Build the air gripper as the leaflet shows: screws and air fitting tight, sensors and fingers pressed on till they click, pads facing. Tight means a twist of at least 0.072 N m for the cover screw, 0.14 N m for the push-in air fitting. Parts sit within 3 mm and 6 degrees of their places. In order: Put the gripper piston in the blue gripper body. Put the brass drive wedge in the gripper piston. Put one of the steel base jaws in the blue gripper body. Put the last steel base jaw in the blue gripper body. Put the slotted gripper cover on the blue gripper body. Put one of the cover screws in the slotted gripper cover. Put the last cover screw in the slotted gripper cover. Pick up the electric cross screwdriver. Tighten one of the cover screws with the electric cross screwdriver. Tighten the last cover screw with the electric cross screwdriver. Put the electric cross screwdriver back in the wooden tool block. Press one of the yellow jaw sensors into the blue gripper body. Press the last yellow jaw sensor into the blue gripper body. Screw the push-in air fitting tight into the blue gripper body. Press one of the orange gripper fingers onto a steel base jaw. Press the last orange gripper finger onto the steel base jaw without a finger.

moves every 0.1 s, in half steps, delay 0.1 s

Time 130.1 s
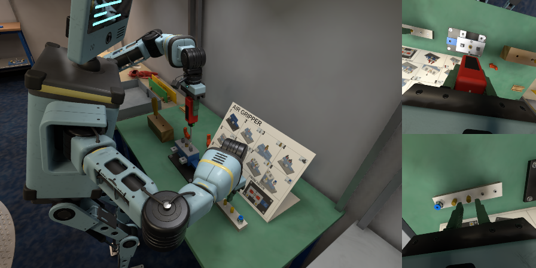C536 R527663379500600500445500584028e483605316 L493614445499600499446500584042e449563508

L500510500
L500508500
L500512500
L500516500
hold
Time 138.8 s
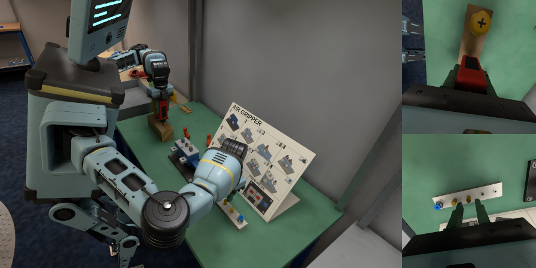C536 R527663380500600500445500584028e483605316 L454641493499600500583501555042e418591560

hold
L500500500500500500500
hold
hold
hold
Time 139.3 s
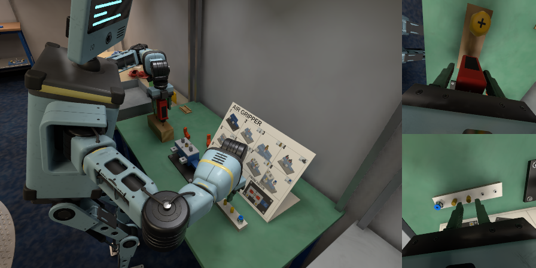C536 R527664380500600500445500584028e483605316 L454641493499600501583500555066e418591560

R500512500 L500482500
R501524498 L500460500
R501534498 L500426500
R500538500 L499400502e500446491
R500530500 L496386509e489436495
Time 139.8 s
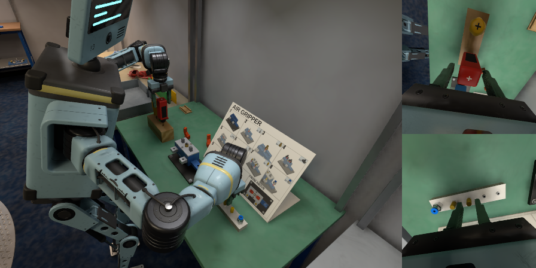C536 R527669379499600500445500584028e483607316 L454629493500600501583500555066e418587559

R500518500501500498472 L489394524500500500505
R500510500 L474432561
R499502502 L460476592
L459510598
L468528580500500500500
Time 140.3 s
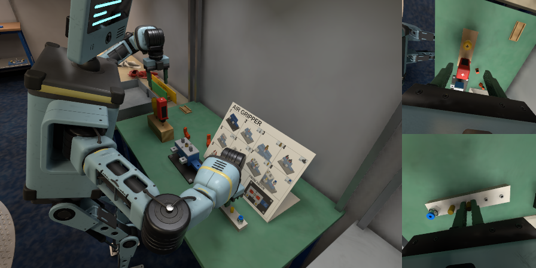C536 R527673379500600500445500584012e483608317 L448611507500600500583500555071e406578564

L480530548
L490526522500500500503
L497516507
L498506504500500500496
L500500500
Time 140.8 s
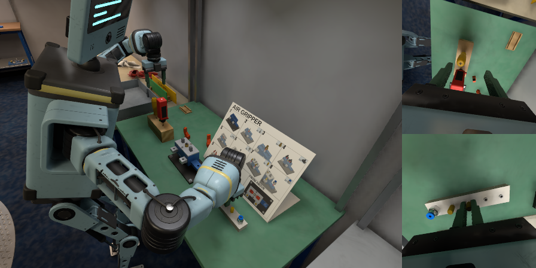C536 R527673380500600500445500584012e483608317 L444617517500600500583500555073e393585569

hold
hold
hold
R500488500
R500474500
R497460503
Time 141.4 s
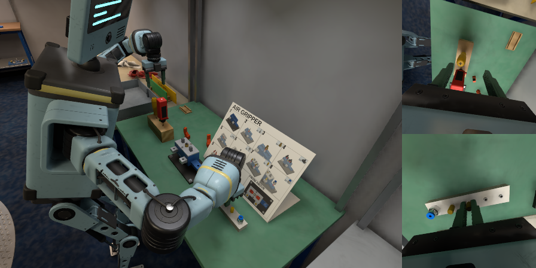C536 R527671380500600500445500584012e483607316 L444617517500600500584500555070e393585569

R486452507
R460442519
R431436536
R412444552499500502500e509480509
R405456564
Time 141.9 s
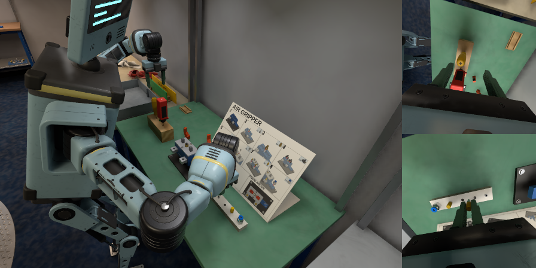C536 R519658384501600500445500584012e482604315 L444617517500600500584500555070e393585569

R403466572
R407474578
R412480587
R418484592499500502500e554502593
R425488600e553500610 Le497494501
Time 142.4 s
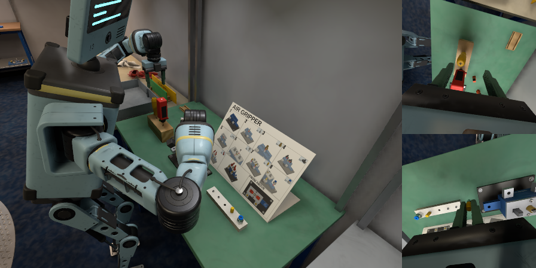C536 R492649406500600500445500584012e494603332 L444617516500600500584500555070e393585569

R433494603e545504622
R439500609e536506629
R448508608e524508630
R459514598
R471520581
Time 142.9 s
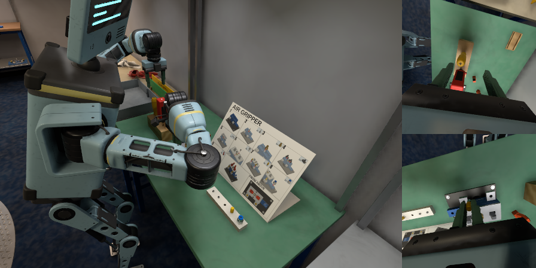C536 R477648432500600499445500584012e502604360 L444617517500600500584500555070e392584569

R482524553
R492522527
R498512508
hold
R500500500
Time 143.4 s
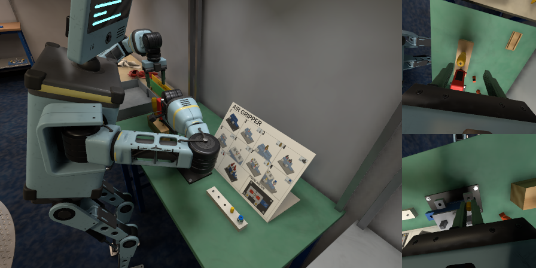C536 R473653445500600500446500584012e502607374 L444617517500600500584500555070e392584569

hold
R500502500
R501510498
R501516498
R501516498
R500514500
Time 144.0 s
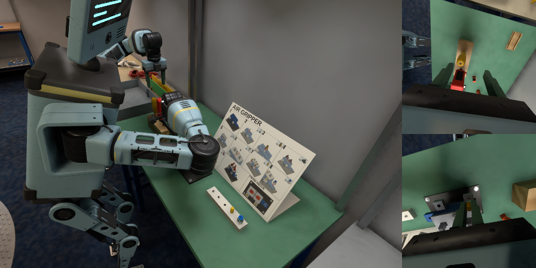C536 R473655445500600500445500584012e502608373 L444617517500600500584500555070e392584569

hold
hold
hold
R500506500
R500514500
R500516500
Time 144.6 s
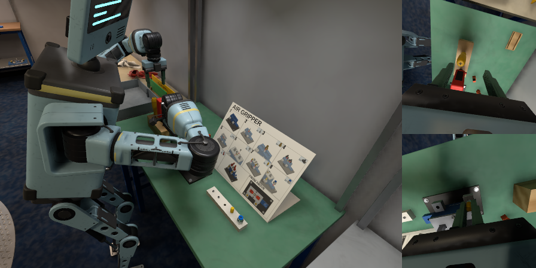C536 R473657445500600500445500584012e502609373 L444617517500600500584500555070e392584569

R502512501
hold
R502506501
hold
hold
R502502501
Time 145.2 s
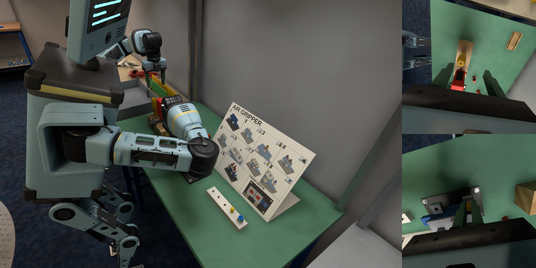C536 R473659445500600500445500584012e502610373 L444617517500600500584500555070e392584569

R502498501
hold
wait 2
R502496501500502500516
hold
hold
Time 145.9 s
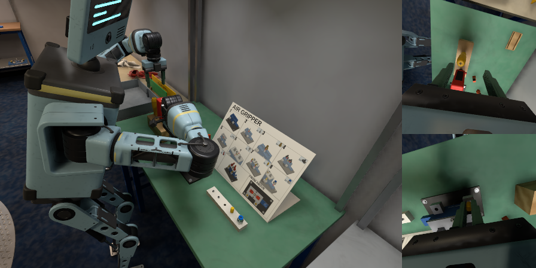C536 R473659445500600500446500584012e502610373 L444617517500600500584500555070e392584569

hold
hold
hold
R500484500
R502462496
R515436483
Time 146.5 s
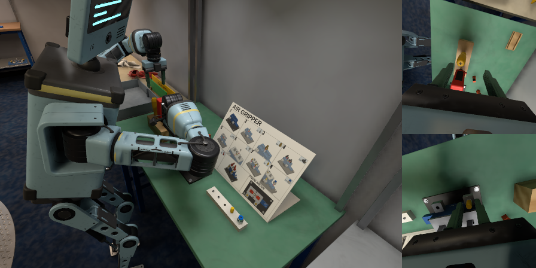C536 R473656445500600500446500584028e502610373 L444617517500600500584500555070e392584569

R533424462
R553438436
R570464415
R578486406
R580500402
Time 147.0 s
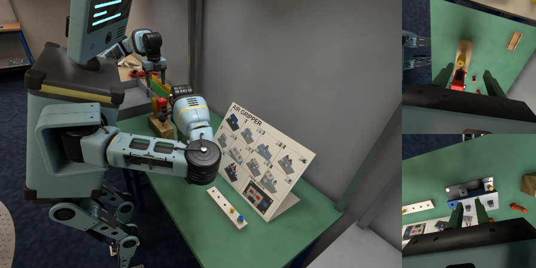C536 R488642427500600500446500584028e501601351 L444617517500600500584500555070e392584569

R579510404500498500500e466496392
R579516404
R578522406
R578528406
R577530408
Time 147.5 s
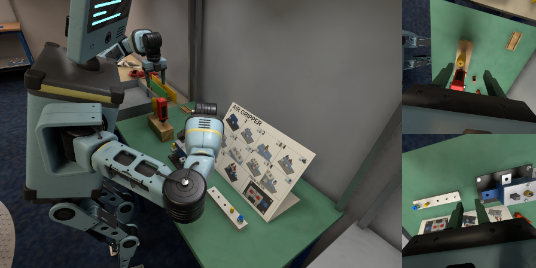C536 R507646403499600500445499584028e493601330 L444617517500600500584500555070e392584569

R577534408
R575540409
R573544413
R564546424
R551546437
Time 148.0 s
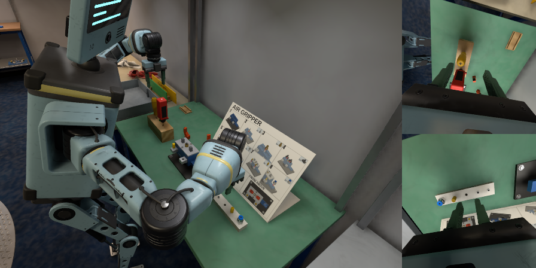C536 R527656378499600500445499584028e483603316 L444617517500600500584500555070e392584569

R531538461
R517526482
R507514494
hold
R499500502
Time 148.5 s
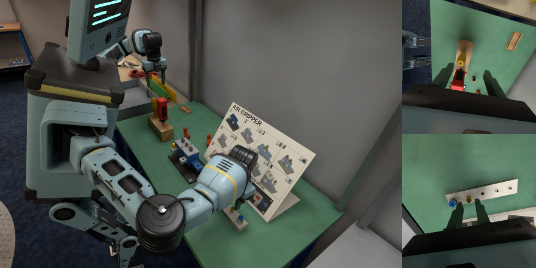C536 R533664371499600500445500584028e481605314 L444617517500600500584500555070e392584569

hold
R500502500
R500512500e499496497
R500522500
R500532500
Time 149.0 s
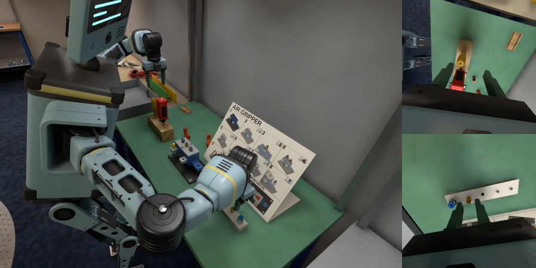C536 R533665371499600500445500584028e481605314 L444617517500600500584500555070e392584569

R500538500
R498532499
R500520500
hold
R500502500
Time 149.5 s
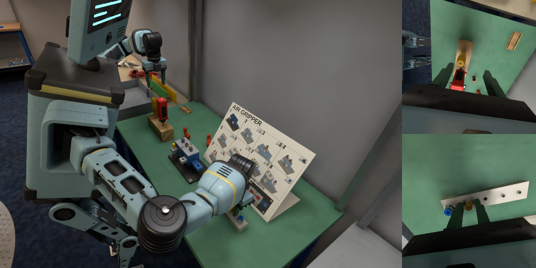C536 R533673371499600500445500584028e481607314 L444617517500600500584500555070e392584569

hold
R500500500501500498472
hold
hold
hold
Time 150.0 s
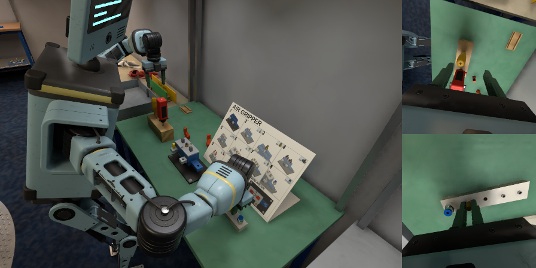C536 R533673371500600500445500584012e481607314 L444617517500600500584500555070e392584569

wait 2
R500488500
R500476500
R497466501
R492458503
R470446513499500502500
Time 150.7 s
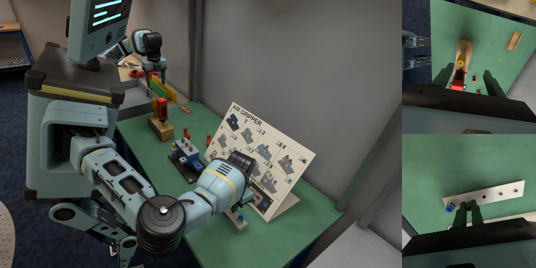C536 R533668371500600500445500584012e480606314 L444617517500600500584500555070e392584569

R444438525
R423442537
R412450548
R409462559
R411470569e522492523
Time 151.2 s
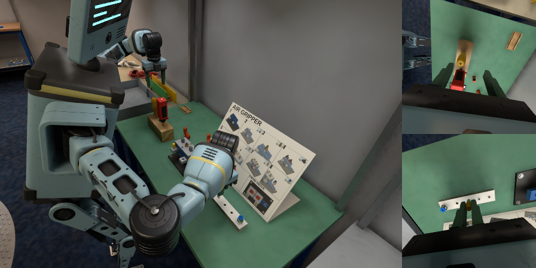C536 R515652380501600500445500584012e479602312 L444617517500600500584500555070e392584569

R414478577
R420484582
R430490591
R438494597499500502500
R447500601e556506603
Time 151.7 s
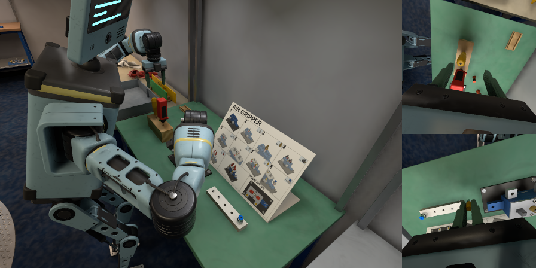C536 R496648400500600500445500584012e489602323 L444617517500600500584500555070e392584569

R454506600
R466514588
R476522571
R488524545
R494520522
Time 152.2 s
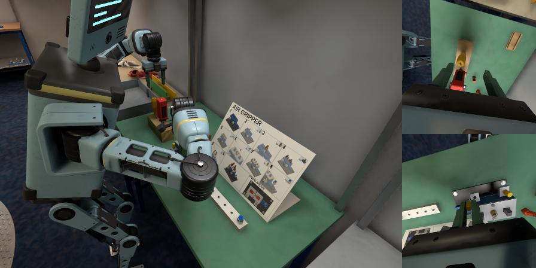C536 R485650425500600499445500584012e500606349 L444617517500600500584500555070e392584569

R497512505
R500504500
hold
hold
R502506501
R504512500
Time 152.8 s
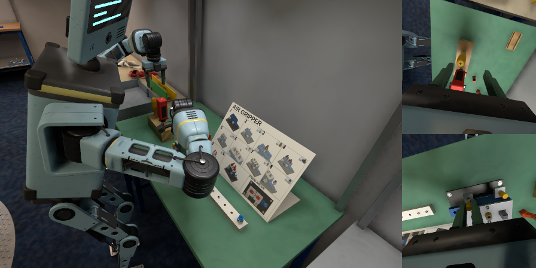C536 R484653427500600500445500584012e500607352 L444617517500600500584500555070e392584569

R503514499
R501512498
R500510500
R500508500
hold
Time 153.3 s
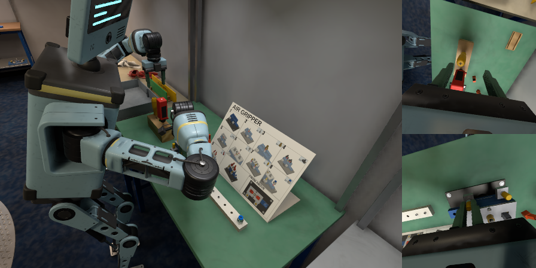C536 R485656427500600500445500584012e500609352 L444617517500600500584500555070e392584569

hold
hold
R500506500
R500514500
R500516500
R500512500
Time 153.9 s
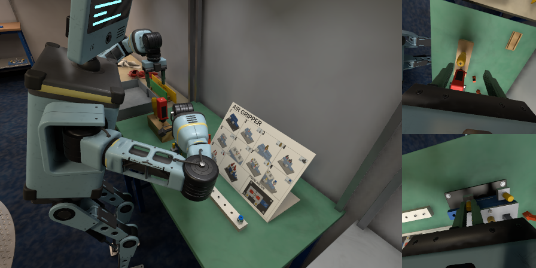C536 R485658427500600500445500584012e500610352 L444617517500600500584500555070e392584569

R502508501
hold
hold
R502502501
R502498501
R502496501
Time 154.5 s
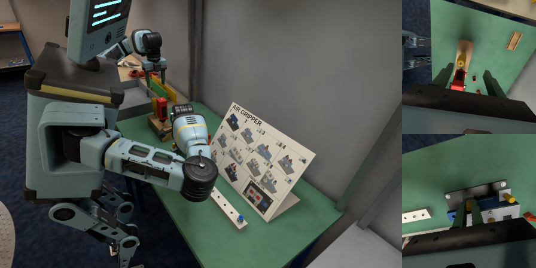C536 R484659427500600500445500584012e500610351 L444617517500600500584500555070e392584569

hold
hold
R502496501500502500516
hold
hold
hold
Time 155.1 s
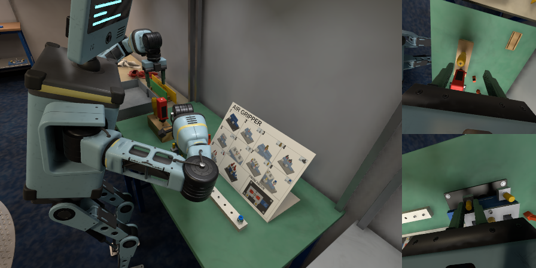C536 R485659427500600500446500584027e500610351 L444617517500600500584500555070e392584569

hold
hold
R500486500
R501468498500500500504
R514444484500502500500
R529432465500508500500
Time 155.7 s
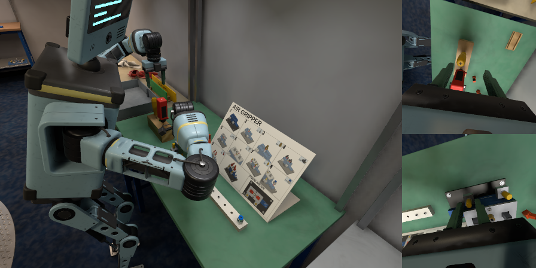C536 R485655427500600500446500584032e500609352 L444617517500600500584500555070e392584569

R549444441500514500500
R565466422500518500500e474472418
R575484413500520500500
R576496412500520500504
R574504411500520500500
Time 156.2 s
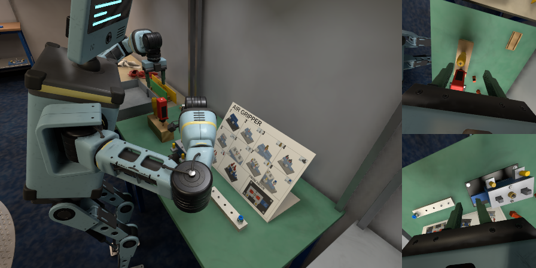C536 R499643411500600500457500591032e495601334 L444617517500600500584500555070e392584569

R574508411498520499500
R576514412498522499500
R575520413500522500500
R572526414500520500500
R572530414499520497500e473494468
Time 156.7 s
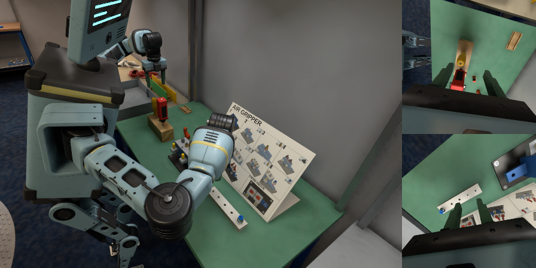C536 R518646386499600500476499597036e484601317 L444617517500600500584500555070e392584569

R571538418499520497505
R566544423499518497500
R553552436500514500500
R539552454500510500497
R522542477
